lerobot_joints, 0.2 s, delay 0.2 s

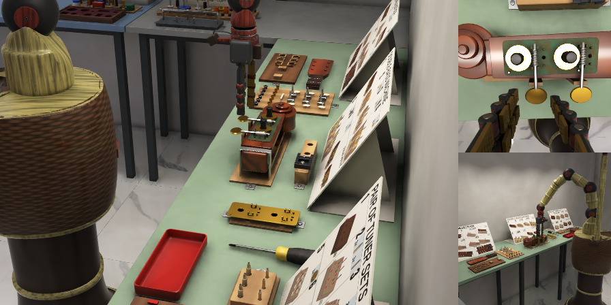R joints 3 10 39 97 0 34 21, 536 -28 136, 0 0 -100, -41 -91 0, 47. Torso joints 264. Camera 243 -1487 779, 15 87 -47, 98 -17 0
{"j1.pos": 3.2, "j2.pos": 9.6, "j3.pos": 38.8, "j4.pos": 97.1, "j5.pos": -0.2, "j6.pos": 34.1, "j7.pos": 21.1, "grip.pos": 35, "t1.pos": 264.0}

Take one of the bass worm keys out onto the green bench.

{"j1.pos": 3.3, "j2.pos": 10.7, "j3.pos": 37.2, "j4.pos": 98.2, "j5.pos": -0.2, "j6.pos": 33.5, "j7.pos": 21.0, "grip.pos": 35, "t1.pos": 264.0}
